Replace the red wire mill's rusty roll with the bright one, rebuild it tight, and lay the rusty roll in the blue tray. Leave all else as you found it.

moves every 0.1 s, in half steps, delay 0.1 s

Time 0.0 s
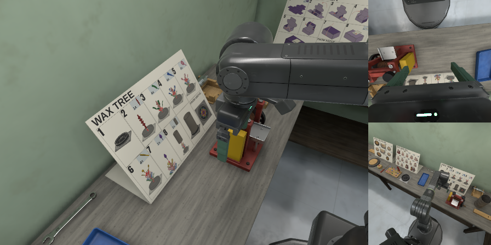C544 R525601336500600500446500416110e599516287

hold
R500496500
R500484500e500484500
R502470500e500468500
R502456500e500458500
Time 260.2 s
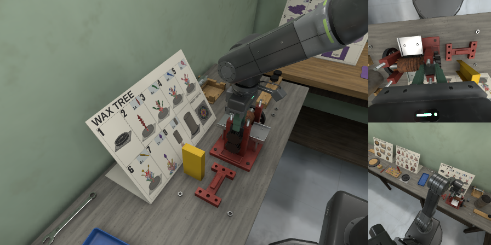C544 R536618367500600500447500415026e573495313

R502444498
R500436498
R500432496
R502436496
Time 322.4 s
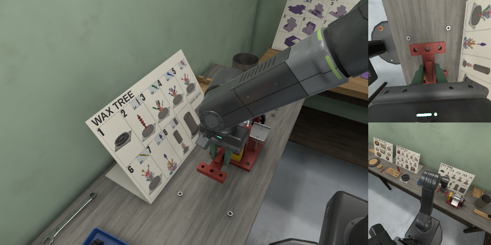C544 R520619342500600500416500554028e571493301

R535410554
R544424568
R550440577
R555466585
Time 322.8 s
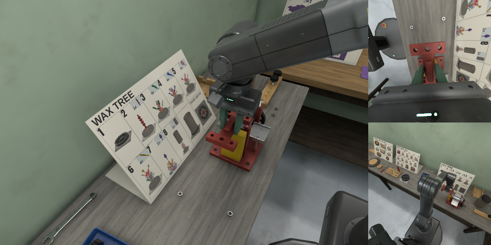C544 R528602355499600499416500553028e582490301

R557486587
R552508583
R548522574
R533526550
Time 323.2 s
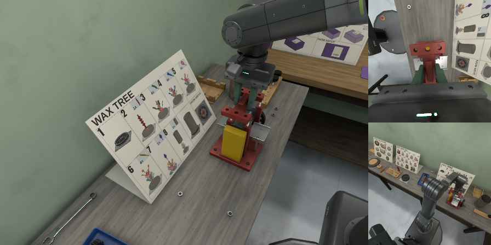C544 R539602373499600499416500554028e581492309

R519520527
R509510510
hold
hold
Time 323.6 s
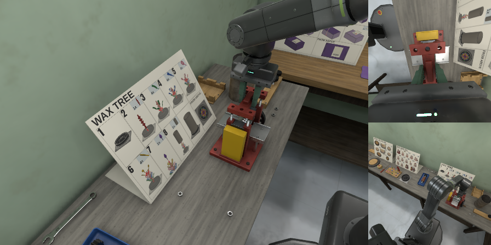C544 R543606378500600500416500554028e580493313

hold
hold
hold
R500494498
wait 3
R502498496
R502502496
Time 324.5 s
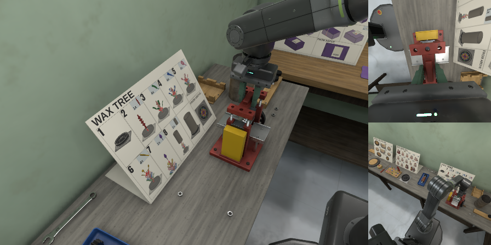C544 R543606378500600500416500554028e580493313

R500506498
R500506498
R502506498
R502506498
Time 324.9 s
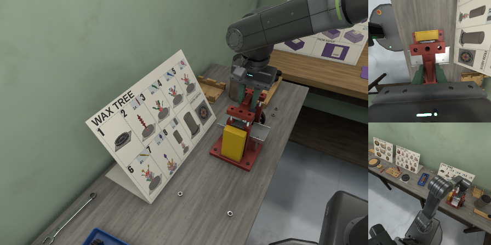C544 R543608378500600500416500554028e579493314

R502506498
R502506498
R502504498
R502504498
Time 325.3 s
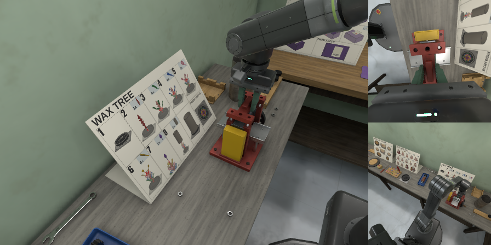C544 R543611378500600500416500554028e578494315

R500506498
R500506498
R502506498
R502506496
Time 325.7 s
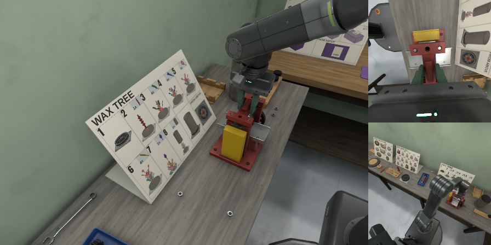C544 R543613378500600500416500554028e577495316

R502506496
R502504498
hold
hold
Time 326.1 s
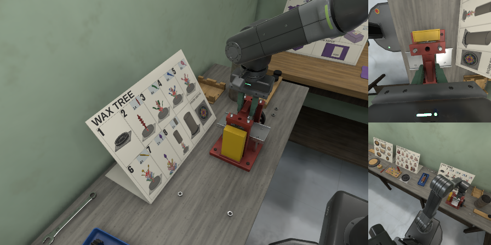C544 R543615378500600500416500554028e576495317

R502494498
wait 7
R502498498500500500514
hold
hold
hold
hold
hold
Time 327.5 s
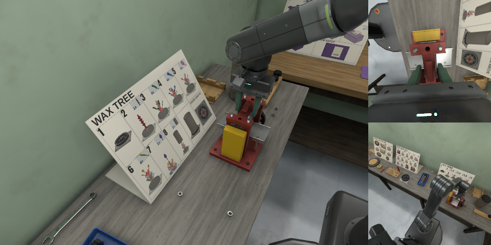C544 R543615378500600500416500554042e576495317

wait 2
R500484498
R500470498502498500478
R496456494502496500500
R489452487500490500500
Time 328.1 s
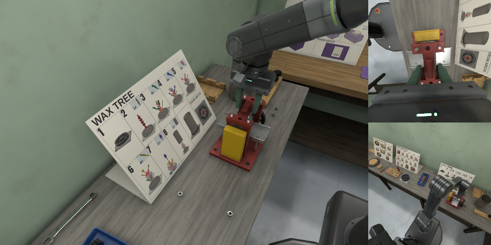C544 R542609378500600500415500552042e578493314

R471464473500474500500
R452482456500460500500
R437504441500446498500
R428518432500438500500
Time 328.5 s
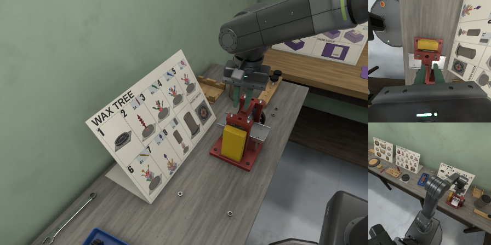C544 R535605371500600501405500533020e579492310

R424530430500436500500
R426536432500436500500
R426544434498436500500
R428548434498438502500
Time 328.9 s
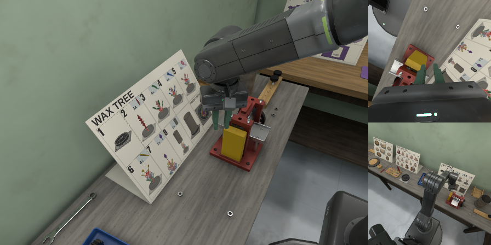C544 R517613355501600501402501479020e568495306

R433552435498440502500
R435556439500442502500
R437562441500446502500
R439566443500448502500
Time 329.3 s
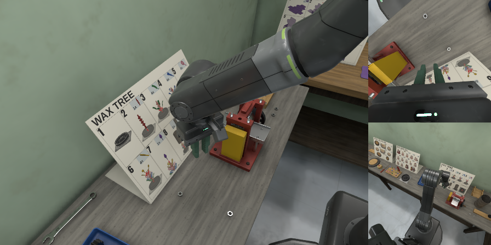C544 R502625342500600501420501440020e555500304

R443572449500452500500
R452576454500458500500
R466572466498468502500
R479560477498478502500
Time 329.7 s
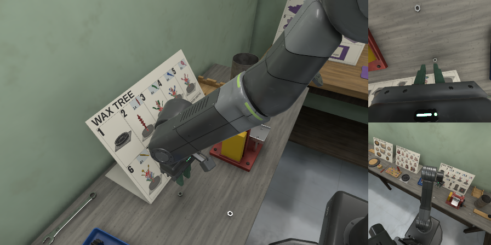C544 R492641332500600500442500418020e540509302

R489546489500488502500
R496534494
R500518498
R502506500500500500500
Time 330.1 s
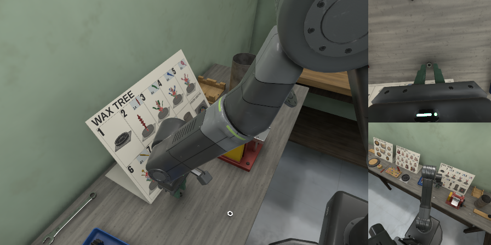C544 R490649330500600500447500415020e534514302

hold
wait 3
R502498502
hold
R502498502
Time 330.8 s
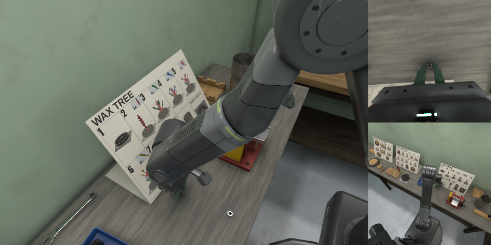C544 R490649331500600500447500415020e534514302

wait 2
R504504498498500500500
R504512498
R502516500
R502512500
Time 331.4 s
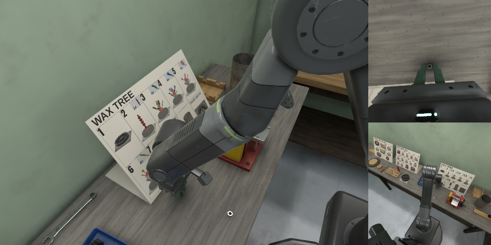C544 R490651330500600500447500415020e533515303

R502506500
hold
hold
R502498498500500500487
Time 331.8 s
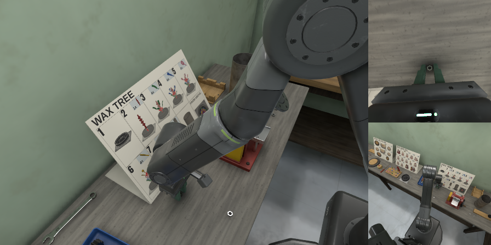C544 R490653330500600500447500415020e532516303

hold
hold
hold
hold
hold
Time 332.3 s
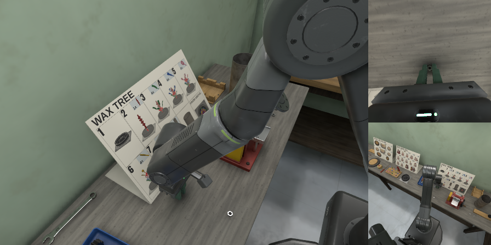C544 R490652330500600500447500415012e532516303

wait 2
R506482504500494500500
R511462509500484500500
R523440523500460500500
R536428534500434500500
R546420546500416500500
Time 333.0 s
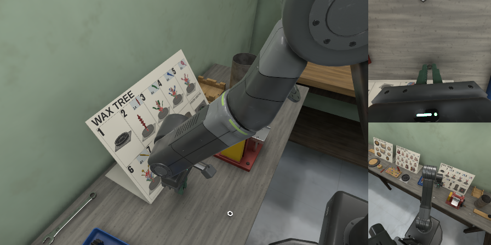C544 R493643334500600500466500406012e541509304

R553420551500406500500
R557422553500398500500
R557424555502396500500
R557428557502394500500
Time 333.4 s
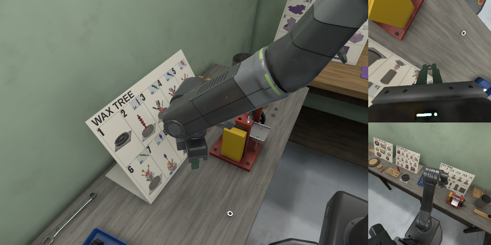C544 R504626345500600499536499407012e557500306

R557430557502392500500
R557434555500392500500
R559438555500392498500
R559446557502392498500
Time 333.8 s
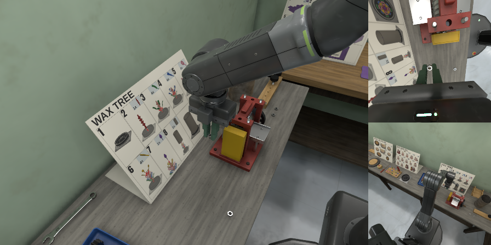C544 R517612357500600499592500460012e570494307

R557454555502394500500
R551470549500404500500
R542488540500418500500
R527506527500446500500
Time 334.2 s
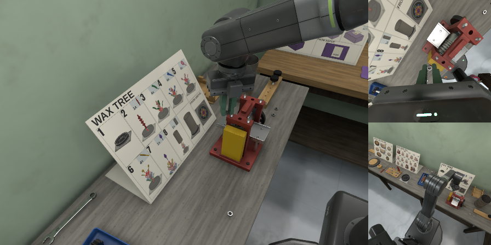C544 R527604367500600500597500525012e575493308

R515516513502472500500
R506514504502488500500
hold
R502500498500500500500
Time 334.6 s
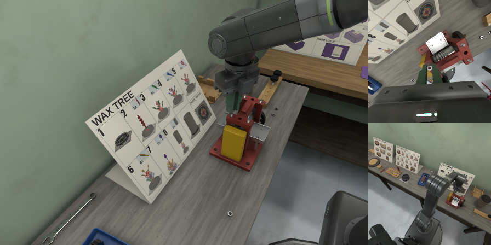C544 R531606371500600500586500550012e575493311

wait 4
R500500498
R500500496
hold
hold
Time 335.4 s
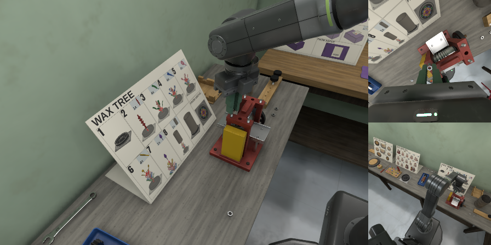C544 R531607371500600500586500550012e575493311

hold
R502500498
R500506498
R500510498
R500510500
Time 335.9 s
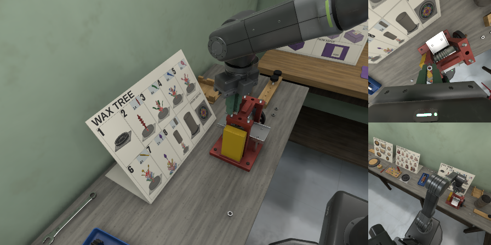C544 R530608371500600500587500550012e575494311

R502510500
R502510498
hold
hold
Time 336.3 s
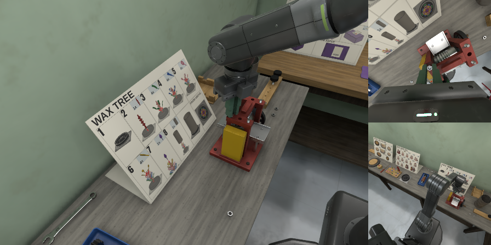C544 R530610371500600500587500550012e574494312

R502500498500548500500
R502500498500596500500
R502500498500616500500
R502500498500618500500
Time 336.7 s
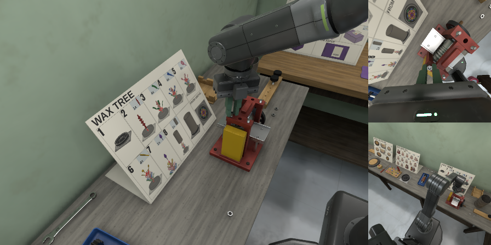C544 R530610371500600500600500496012e574494312

R502500498500618500500
R502500498500616500500
R502500498500616500500
R502500498500618500500
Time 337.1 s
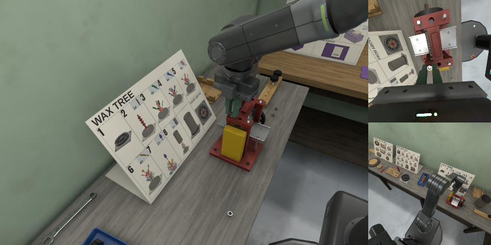C544 R530610371500600500562500421012e574494312

R502500498500618500500
R502500498500618500500
R502500498500618500500
R502500498500616500500
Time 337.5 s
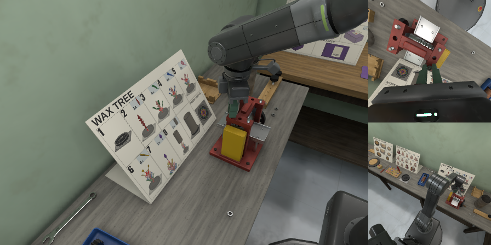C544 R530610371500600500479500402012e574494312

R502500498500616500500
R502500498500618500500
R502500498500618500500
R502500498500618500500
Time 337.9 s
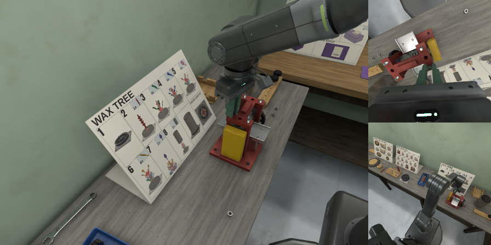C544 R530610371500600500412500453012e574494312

R502500498500616502500
R502500498500616502500
R502500498500618500500
R502500498500618500500
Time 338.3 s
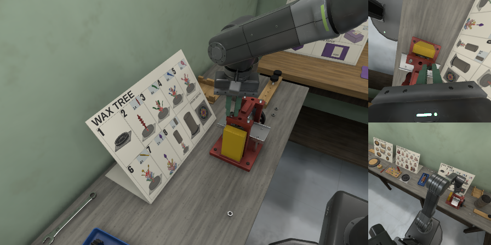C544 R530610371500600500407500537012e574494312

R502500498500618500500
R502500498500618500500
R502500498500616500500
R502500498500616500500
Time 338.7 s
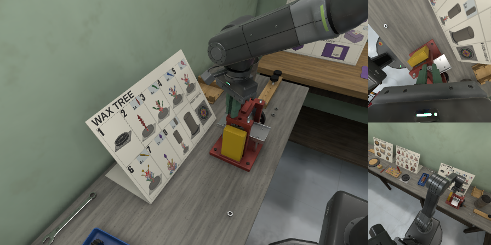C544 R530610371500600500468500595012e574494312

R502500498500618500500
R502500498500610500500
R502500498500568500500
R502500498500526500500
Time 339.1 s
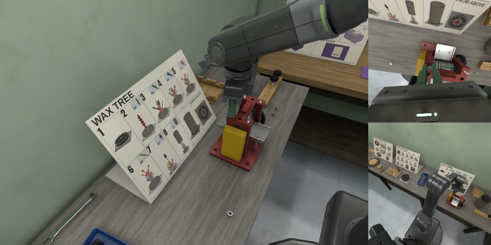C544 R530610371500600500539500592012e574494312

hold
hold
R502500498500500500510
R502500498500500500508
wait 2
